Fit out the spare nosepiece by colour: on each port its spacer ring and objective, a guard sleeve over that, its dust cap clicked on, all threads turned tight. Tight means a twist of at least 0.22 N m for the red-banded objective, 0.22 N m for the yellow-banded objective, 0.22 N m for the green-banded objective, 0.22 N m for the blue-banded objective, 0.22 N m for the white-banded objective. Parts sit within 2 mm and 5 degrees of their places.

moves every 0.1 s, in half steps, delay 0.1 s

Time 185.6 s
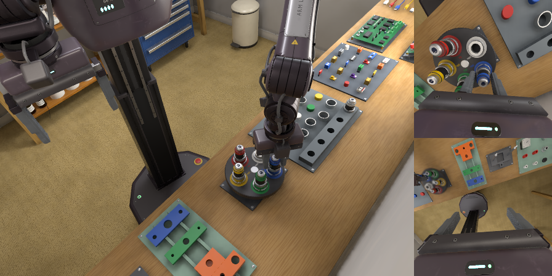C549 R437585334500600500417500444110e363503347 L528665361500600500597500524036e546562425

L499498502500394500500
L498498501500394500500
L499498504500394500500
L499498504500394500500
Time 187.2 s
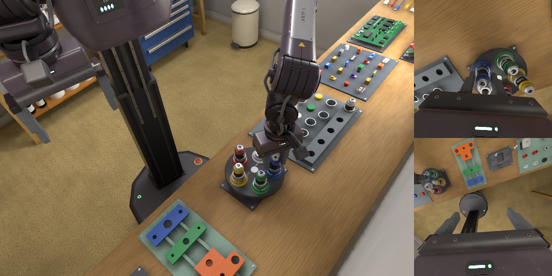C549 R436585335500600500417500444110e363503347 L528664361500600500408500461036e545571429

L499498502498428499500
L499500504500460500500
L499498502500482500500
hold
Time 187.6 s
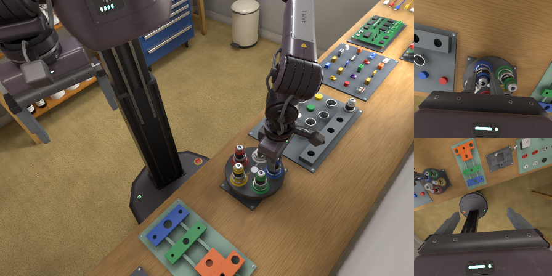C549 R437585335500600500417500444110e363503347 L528665362500600500443500418027e545574430

hold
hold
hold
L499498502500532500500
L499498502500566500500
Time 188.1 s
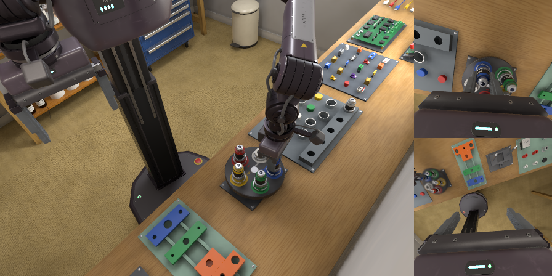C549 R437585335500600500417500444110e363503347 L528665362500600500442500419027e545574430

L499498502500588500500e501480488
L499498502500600500500
L499498502500606500500
L498498501500608500500
